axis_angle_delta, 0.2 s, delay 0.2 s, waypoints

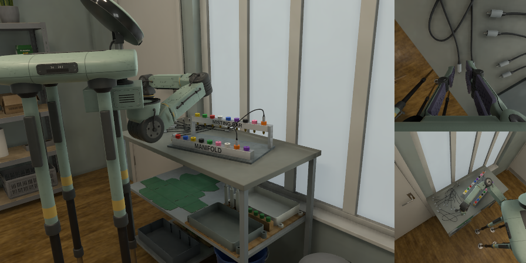R 250 489 871, 0 1 -100, 100 2 0, 24. Base. Camera 239 -1235 1313, 15 95 -27, 99 -16 -4

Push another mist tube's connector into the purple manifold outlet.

position: -0.3 0.0 -2.6
base: -0.1 0.0 0.0
